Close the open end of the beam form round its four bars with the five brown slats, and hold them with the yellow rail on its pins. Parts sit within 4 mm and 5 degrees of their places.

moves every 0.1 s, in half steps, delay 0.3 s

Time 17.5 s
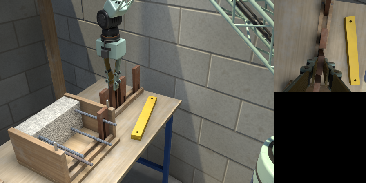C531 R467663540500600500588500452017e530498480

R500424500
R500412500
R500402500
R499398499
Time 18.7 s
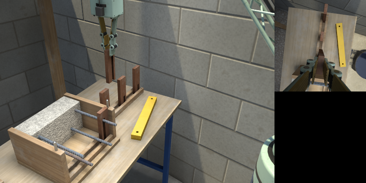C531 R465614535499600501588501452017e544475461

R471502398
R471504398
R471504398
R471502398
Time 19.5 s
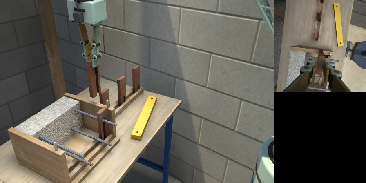C531 R453609492500600502588501452017e541465437

R469504399
R469504399
R470506401
R472506402
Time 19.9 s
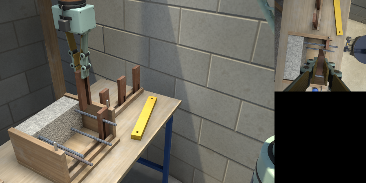C531 R446610467500600502588501452017e539464426

R474508413
R479508428
R484510442
R488510457
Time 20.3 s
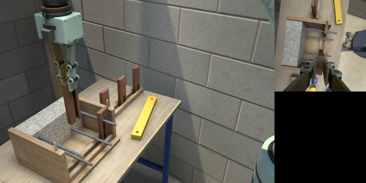C531 R440610448500600502588501452017e535464416

R493512477
R498512491
hold
hold
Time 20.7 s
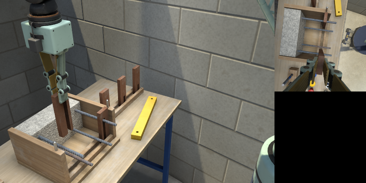C531 R435613431500600501588500452017e532465410

hold
hold
R497510497
R495520494
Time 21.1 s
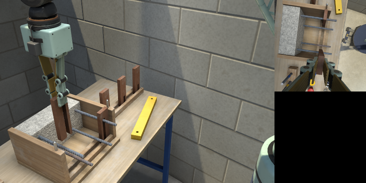C531 R435615430500600500588500452017e532465410

R495528494
R498530494
R498538494
R498544494
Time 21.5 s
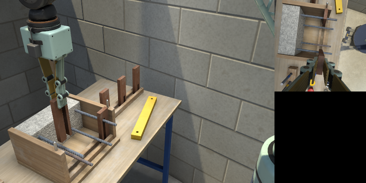C531 R434617430500600500588500452017e530466410

R499544496
R499542499
R499544499
R500548500
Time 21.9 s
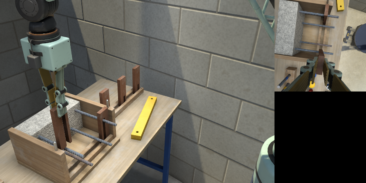C531 R434625428500600500588500452017e526469410

R500560500
R500572500
R500574500
R500564500
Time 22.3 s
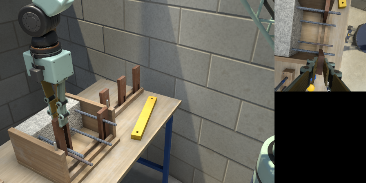C531 R433635428500600500588500452017e521473411

R500550500
R501542499
R501534499
R500530500
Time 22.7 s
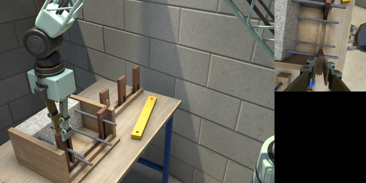C531 R433651428501600500588500452017e513480412

R500524500
R500514500
R500506500
hold
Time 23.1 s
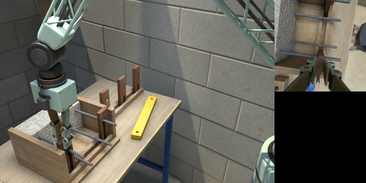C531 R433658428500600500588500452017e509485413

hold
R500500500
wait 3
R500500500500500500510
hold
hold
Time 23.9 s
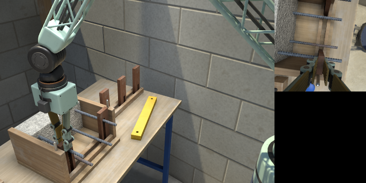C531 R433661428500600500588500452017e508486413

hold
R500496500500500500523
R500486500
R501468501
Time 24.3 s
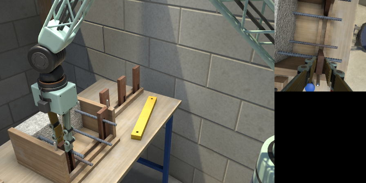C531 R433661428500600500588500452027e508486413

R501444504
R506432516499500501500
R517438544501500504500
R527452570502502509500
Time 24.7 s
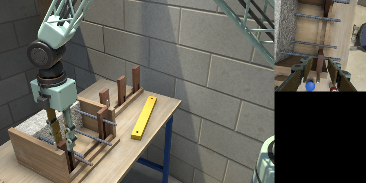C531 R434656428500600500588500452050e510484413

R535464584505500517500
R538474594509500522500
R541478597510500523500
R538484597513500523500
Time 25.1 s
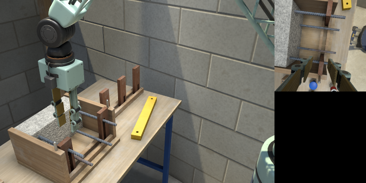C531 R438644439494600501587506451050e520475416

R540490599516502524500
R540492599517502519500
R541494600516502515500
R541494600514502509500
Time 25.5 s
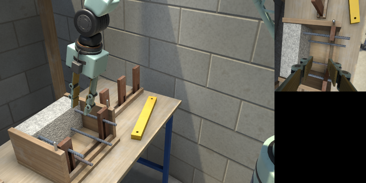C531 R446639461475597508584525453050e534466425

R541498600511502503500
R539500601510502499500
R542502604509502498500
R545502605507502496500
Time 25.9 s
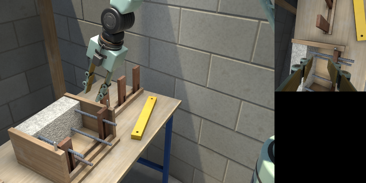C531 R455638482465592518580539455050e543463433

R545502605507504496500
R543502603510504496500
R543504603510502496500
R543504603509502498500
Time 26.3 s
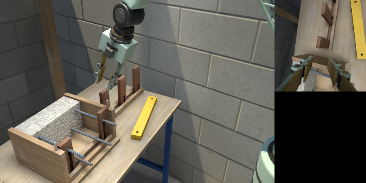C531 R464638504467592522581540456050e548464443

R543504606509502498500
R542506599509502498500
R539508592509502498500
R536506580509502498500
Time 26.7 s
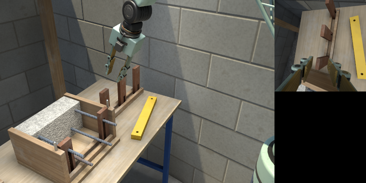C531 R473638526468591527581541457050e551466454

R530508564506502498500
R521510548504502499500
R514512531503502497500
R508510515
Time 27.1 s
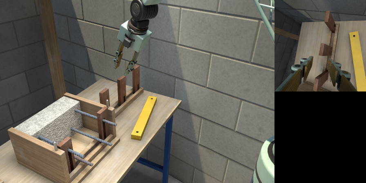C531 R480640544470590531581542459050e555470463

R504504507
hold
R500500500
hold
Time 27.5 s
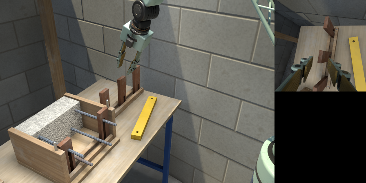C531 R482642549471590532581541458050e555472468

hold
R495504507499500499500
R488510513496500496500
R482520522488500489500
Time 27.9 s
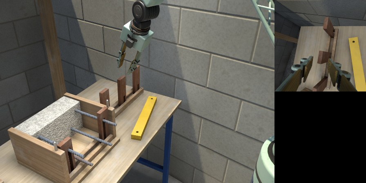C531 R483642550471590533581541459050e555472468

R480524523480500483500
R482526522476500479500
R483528517476500479500
R488532513476500479500
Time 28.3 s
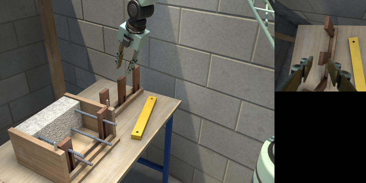C531 R480644553477593527583533456050e552476471

R491536511477500480500
R494542505483500483500
R497546503488500489500
R500544500
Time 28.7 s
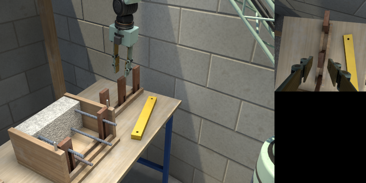C531 R477651557493599508587510452050e543488481

R500536500500500500460
R499522499501500501460
R500516500501500501460
hold
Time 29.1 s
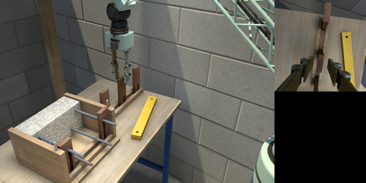C531 R476659557500600499587499451050e537501489

hold
hold
R500500500500500500460
R500500500500500500464
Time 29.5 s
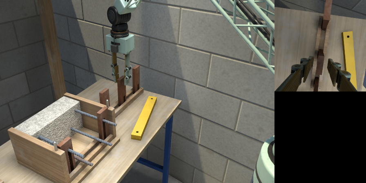C531 R476663557500600500587500451050e536502489

hold
hold
R500488500
R500474500
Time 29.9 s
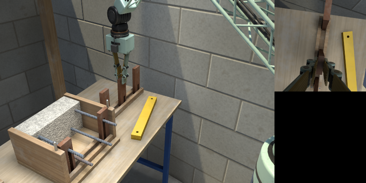C531 R476663557500600500587500451017e536502489

R500456500
R500442500
R500426500
R499416499
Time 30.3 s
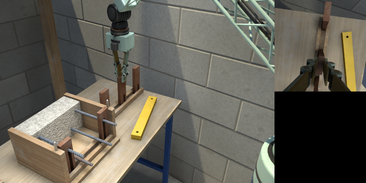C531 R476659557500600500587500451017e537501489

R498406494
R495402483
R491406463
R485416444
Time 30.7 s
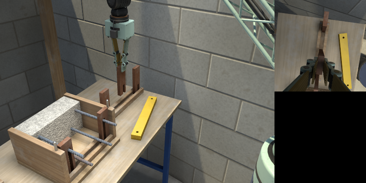C531 R476643557499600500587501451017e541493484

R482432425
R480446414
R476458406
R476466404
